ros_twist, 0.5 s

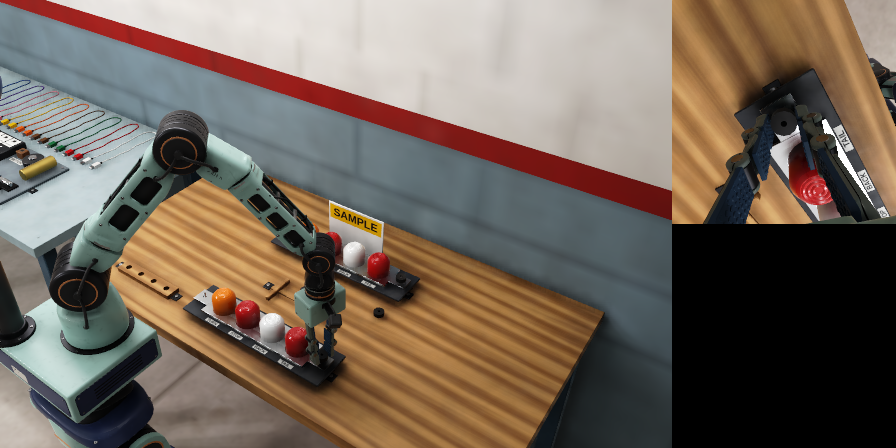R 341 -350 72, 0 0 -100, -97 26 0, 27. Base. Camera -475 -1001 1190, 65 48 -59, 59 -81 -1

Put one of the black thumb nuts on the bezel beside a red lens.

twist: {linear: {x: 0.000, y: 0.000, z: -0.005}, angular: {x: 0.00, y: 0.00, z: -1.35}}
gripper: {position: 0.019}
cmd_vel: {linear: {x: 0.000, y: 0.000}, angular: {z: 0.000}}
